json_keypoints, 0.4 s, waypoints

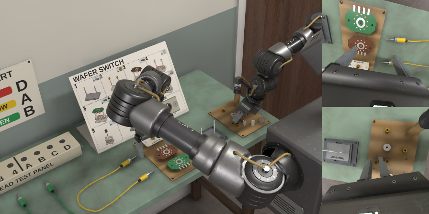R 532 -134 48, 41 15 -90, 33 -94 0, 20. L 570 227 75, 0 -1 -100, 4 100 -1, 100. Base. Camera -419 842 1120, 67 -44 -60, -58 -81 -6
{"right": {"points": [482.6, -151.7, 155.9, 525.3, -115.3, 47.9, 538.7, -153.1, 47.9]}, "left": {"points": [570.5, 227.7, 195.4, 572.6, 287.1, 75.1, 567.9, 167.2, 75.7]}, "base": [0.0, 0.0, 0.000]}

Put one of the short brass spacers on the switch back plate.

{"right": {"points": [482.7, -150.5, 131.2, 525.7, -114.5, 23.2, 538.8, -152.4, 23.2]}, "left": {"points": [570.5, 227.9, 195.6, 572.6, 287.3, 75.3, 567.9, 167.4, 75.9]}, "base": [-0.1, 0.0, 0.000]}
